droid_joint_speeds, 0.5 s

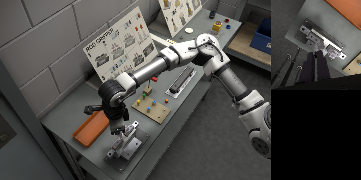R joints 4 110 -88 98 -70 89 26, 587 371 1078, 0 -1 -100, 93 -37 0, 7. Torso joints 687. Base. Camera 199 556 1854, 51 -35 -78, -56 -83 0

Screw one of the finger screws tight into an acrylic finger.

[-0.09, -0.14, -0.22, 0.03, -0.18, -0.18, 0.19, 1.00, 0.000, 0.000, 0.000, 0.000]
